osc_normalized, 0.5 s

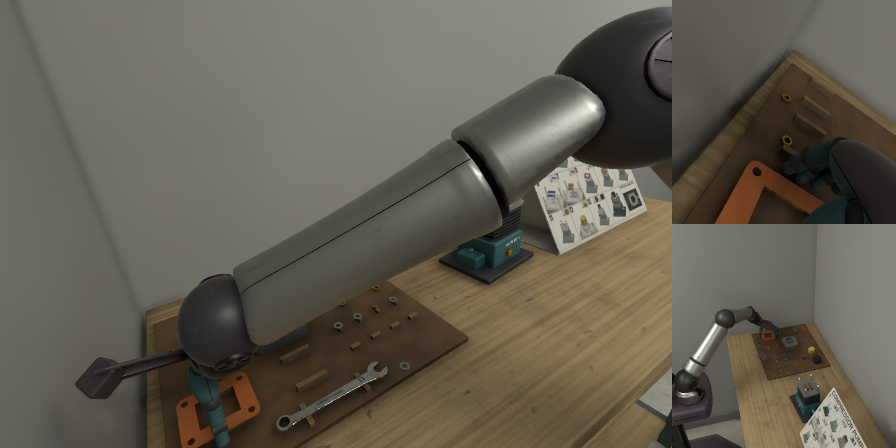R 552 455 30, 0 9 -100, 100 3 0, 96, tips 15 -9 124, 21 102 125, 4 102 125, -13 103 121, -27 100 104. Base. Camera 183 429 417, 82 -42 -40, -48 -87 -9

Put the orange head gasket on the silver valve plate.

[0.004, 0.002, -0.003, 0.002, -0.002, 0.009, -0.78, 0.000, 0.031, -0.004, 0.000, -0.035, -0.004, 0.000, -0.030, 0.000, 0.000, -0.031, 0.000, 0.001, -0.034, 0.015, 0.000, 0.000, 0.000]
